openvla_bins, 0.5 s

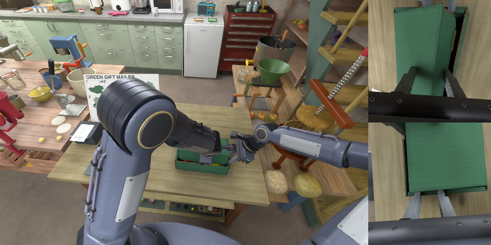R 213 159 743, -37 55 75, 12 -77 62, 30. L 93 132 723, 6 30 95, -12 95 -30, 51. Base. Head 11 47. Camera 741, 0 -69 -73

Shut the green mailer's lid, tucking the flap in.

128 128 128 128 128 128 71 127 137 123 75 124 133 139 128 128 128 128 128
